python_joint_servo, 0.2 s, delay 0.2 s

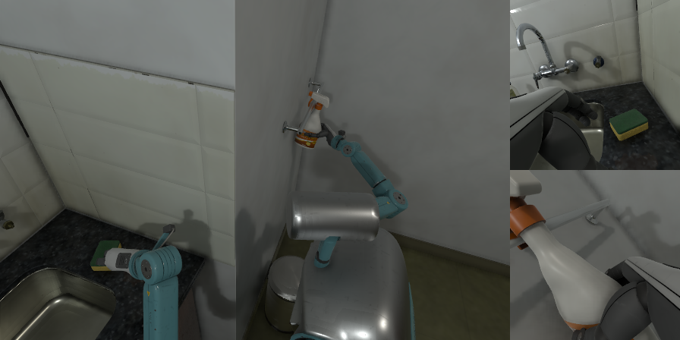R joints -45 44 93 102 99 -23 64, 388 -721 975, 98 16 -8, 16 -98 8, 50, tips 14 14 124, 20 78 125, 3 79 125. L joints 100 24 -28 103 37 -107 68, 688 165 987, 32 -40 -86, -91 -38 -16, 79, tips 15 0 124, 21 -94 125, 4 -94 125. Torso joints 51. Camera 232 496 1692, 25 -74 -63, -94 -35 4
right.servo_j([-0.780, 0.773, 1.629, 1.785, 1.734, -0.403, 1.121])
right.gripper.move(0.050)
right.move_thumb(0.014, 0.014, 0.124)
right.move_index(0.020, 0.078, 0.125)
right.move_middle(0.003, 0.079, 0.125)
left.servo_j([1.740, 0.419, -0.491, 1.802, 0.648, -1.863, 1.185])
left.gripper.move(0.079)
left.move_thumb(0.015, 0.000, 0.124)
left.move_index(0.021, -0.094, 0.125)
left.move_middle(0.004, -0.094, 0.125)
torso.move(0.051)

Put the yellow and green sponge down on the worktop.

right.servo_j([-0.757, 0.765, 1.588, 1.788, 1.733, -0.387, 1.097])
right.gripper.move(0.035)
right.move_thumb(0.019, 0.043, 0.118)
right.move_index(0.020, 0.058, 0.122)
right.move_middle(0.004, 0.066, 0.121)
left.servo_j([1.740, 0.419, -0.492, 1.801, 0.647, -1.863, 1.185])
